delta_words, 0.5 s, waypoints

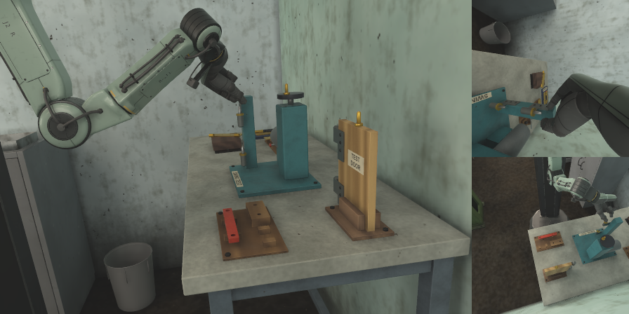R -7 108 973, 60 70 39, -52 -3 85, 13, tips 20 34 149, 20 79 151, 8 52 90, -13 49 79. Camera 339, -2 27 96, 100 8 0

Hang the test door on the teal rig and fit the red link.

R up 18 tipaway 0t500499500i500500500m500500500r500500500
